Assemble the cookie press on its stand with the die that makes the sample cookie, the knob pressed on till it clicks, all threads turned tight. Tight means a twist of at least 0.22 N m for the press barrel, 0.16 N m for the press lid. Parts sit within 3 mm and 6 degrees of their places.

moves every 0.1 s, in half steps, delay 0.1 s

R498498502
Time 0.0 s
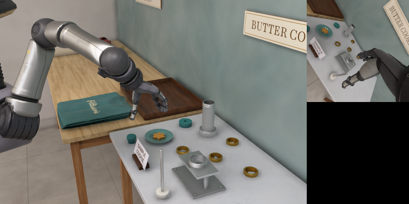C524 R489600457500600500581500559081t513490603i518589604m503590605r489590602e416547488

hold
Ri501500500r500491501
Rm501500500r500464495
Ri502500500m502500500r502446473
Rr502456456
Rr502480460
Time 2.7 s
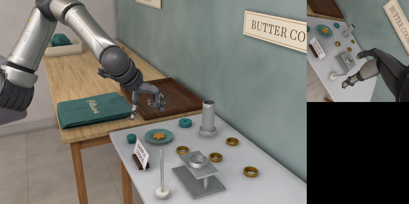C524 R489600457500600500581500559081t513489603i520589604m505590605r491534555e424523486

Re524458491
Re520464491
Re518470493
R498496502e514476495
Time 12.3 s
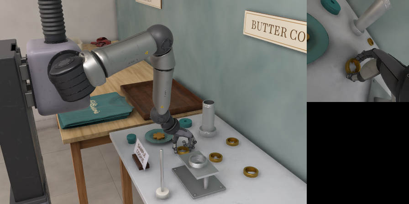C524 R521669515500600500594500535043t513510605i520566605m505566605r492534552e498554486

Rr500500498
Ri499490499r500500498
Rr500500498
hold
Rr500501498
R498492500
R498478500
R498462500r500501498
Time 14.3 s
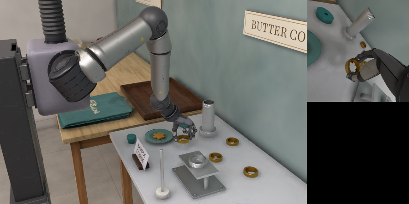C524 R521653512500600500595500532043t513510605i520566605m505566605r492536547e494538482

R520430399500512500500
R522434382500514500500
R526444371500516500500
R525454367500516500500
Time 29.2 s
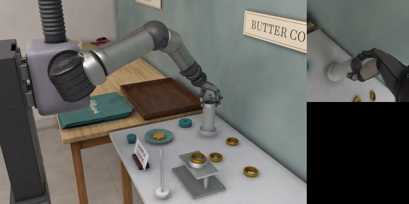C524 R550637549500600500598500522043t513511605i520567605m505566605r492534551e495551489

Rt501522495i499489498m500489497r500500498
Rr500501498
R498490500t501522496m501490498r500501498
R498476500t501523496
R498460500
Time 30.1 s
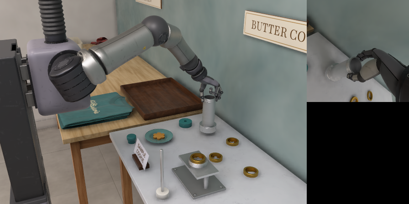C524 R550630549500600500598500522043t512511604i520567605m505566605r492536547e495547487

R498480500
hold
hold
Rt503530492m501489497
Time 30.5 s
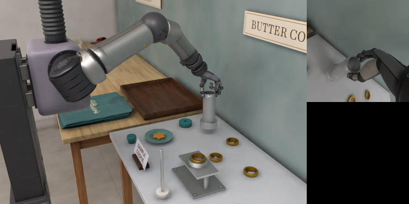C524 R551626549500600500598500522041t512512604i521568605m504564604r492536547e495545486

Rt503528493i498484497
R497494497t503526494i498485498m501490498
R491490479m500491498e492476494
R486486458502500500500t503525495
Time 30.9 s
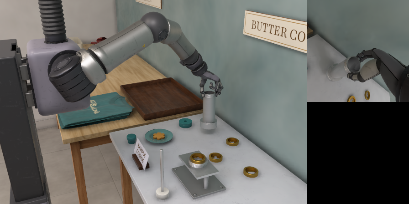C524 R551625549500600500598500522042t512512604i521568605m505564605r492536547e495544485

R476476423t503524495i497485498
R471466394
R464458371502500501500t502523495m501491498
R461454359504498501500t502526494i498484497m501490497
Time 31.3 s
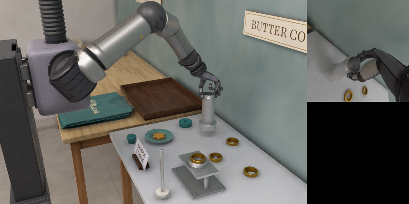C524 R547622536500600501598499522042t513512605i520568606m504565605r492536547e491530477

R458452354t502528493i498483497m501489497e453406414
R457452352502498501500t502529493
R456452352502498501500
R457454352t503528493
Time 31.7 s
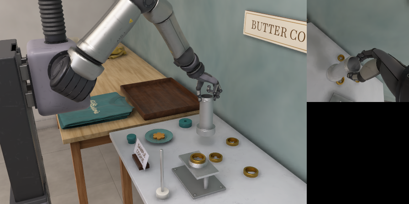C524 R542615515500600503597499523042t512512604i521568606m505565605r492536547e486518466

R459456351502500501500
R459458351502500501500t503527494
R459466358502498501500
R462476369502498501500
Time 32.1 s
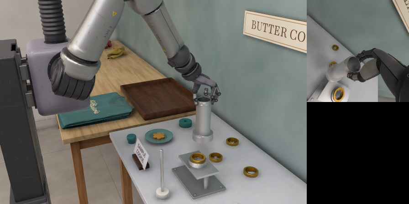C524 R536608490500600505597499524042t512512604i521568606m505565605r492536547e477509446

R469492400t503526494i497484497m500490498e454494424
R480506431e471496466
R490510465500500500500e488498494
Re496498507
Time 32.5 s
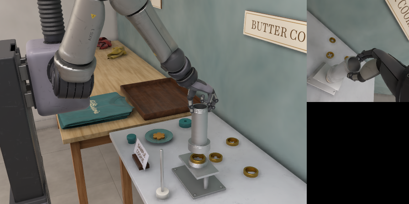C524 R530606470499600507597499524042t512512605i520568606m505565605r492536547e468507430

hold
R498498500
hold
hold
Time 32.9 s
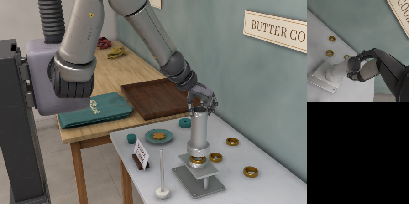C524 R530607469499600507597499524042t512512605i520568606m505564605r492536547e468507431

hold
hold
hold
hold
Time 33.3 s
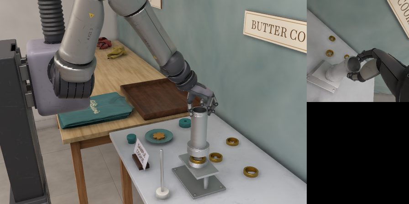C524 R530607469499600507597499524042t512512605i520568606m505564605r492536547e468507431

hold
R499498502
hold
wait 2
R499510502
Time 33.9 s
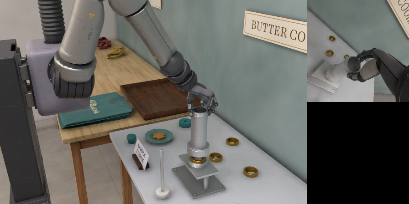C524 R530607469499600507597499524042t512512605i520568606m505564605r492536547e468507431

R500524502
R500532502
R500532502
R499528502
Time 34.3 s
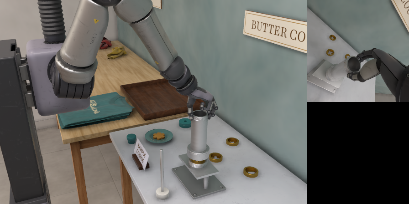C524 R530612469499600507597499524042t512512605i520568606m505564605r492536547e473511426

R497524503
R497522503
R499520502
hold
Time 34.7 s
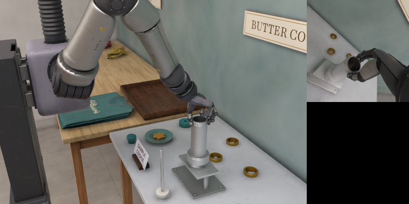C524 R530616469499600507597499524042t512511605i520567605m505564605r492536547e477515423

R499506502
hold
hold
hold
R499506502500526502500
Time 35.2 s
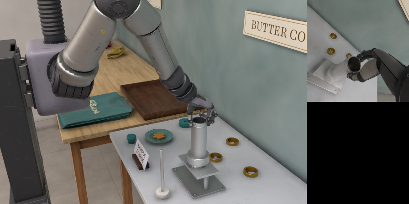C524 R530616469500600507597499524042t512511605i520567605m505564605r492536547e478516422

R497506503500554502500t501526494m501491498
R495506503500592502500
R493506504498618500500
R491506504498636500500e536496611
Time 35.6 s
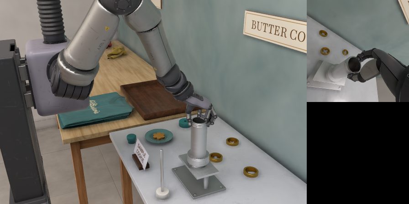C524 R529616469502600507598499482042t509511604i520567605m505564605r492536547e480514431

R491506506498644500500t505526495i498486498e539510608
R491506506500646502500e542522595
R492506508500646502500e542532585
R494506510500646502500t507526495m501492498
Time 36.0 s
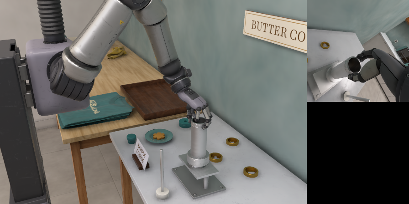C524 R528616470507600503554499416042t509511604i520567605m505564605r492536547e486516447

R496506511500646500500t507527494
R499506513500644500500
R501506512500644500500t507529493i498485497m500490498
R503506512500644502500t507531492i497483497m500489497
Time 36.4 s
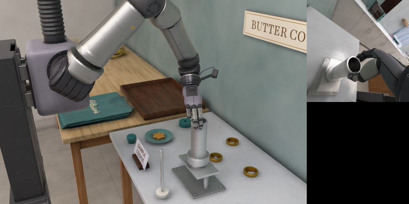C524 R528616471507600497474499403042t511511604i520567605m505565605r492536547e494524454

R507506511502646501500e548560479
R509506510502646500500e551570437
R510506508502646500500e549580402
R511506504500646500500e538586378
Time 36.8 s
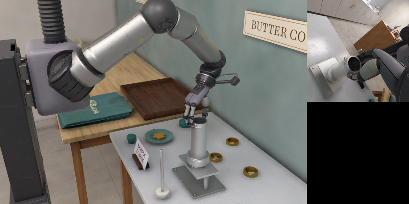C524 R528617473504600494411500454042t514512604i519568605m505564605r492536547e502534447

R511504502500646500500e520584366
R510504498500646500500t502530492e501576362
R509504496500646500500e481562365
R509504494500646500500
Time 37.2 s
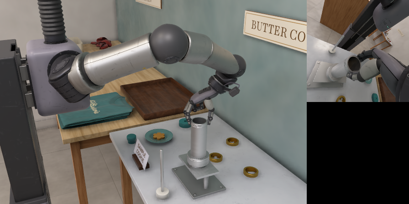C524 R530617473498600493406500534042t513512604i519568605m505564605r492536547e503546425

R507504494500646500500
R506504492502646500500
R504504493502646500500
R502504491502646500500t502529493
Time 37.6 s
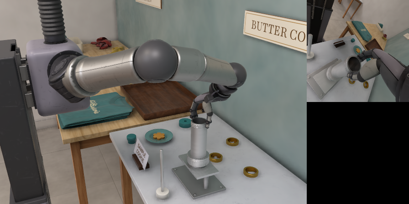C524 R531617471494600497463501593042t513512604i519568605m505565605r492536547e493548406

R498506492500644500500t501522496i499486498m501491499
R497506497502630500500t500507500i499495500m500497500
R497506497502608500500t500499500i500501500m500501500
R498504499502570500500t500498500i499502500m500502500
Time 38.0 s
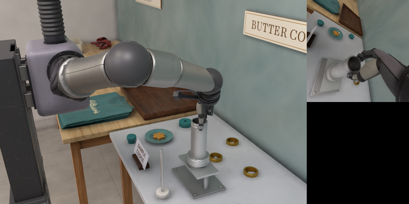C524 R531617470494600502537500593044t512511605i520569606m505565605r492536547e482542398

R498504499500538500500t501498500i500504500m500503500
R498500500500514500500t501496500i500504500m500504500
Rt501491499i500507500m500508500r500499504
Rt500493500i500504500
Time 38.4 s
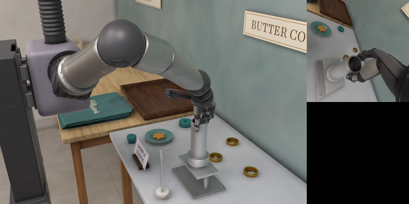C524 R531618470494600504551500586054t513506604i520574606m505570605r492536548e480536401

Rt500496500i500501500m500505500r500499504
R499500504500486500500r500499504
R499500506500462500500t500501500r500499504
R499500506500428498500
